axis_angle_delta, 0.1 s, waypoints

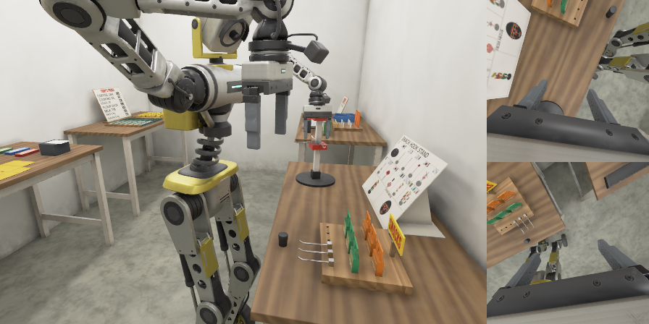R 348 -319 1166, 0 0 -100, 0 -100 0, 110. L 270 379 1011, 11 -25 -96, -92 -39 0, 77. Base. Camera 541 -782 1277, -44 84 -31, 89 46 -1

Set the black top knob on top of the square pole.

right position: 0.0 0.0 0.1
left position: -0.2 -2.5 -1.8; rotation: -0.34 -0.23 0.91 1.2; gripper: 7.4
base: 0.0 0.0 0.0
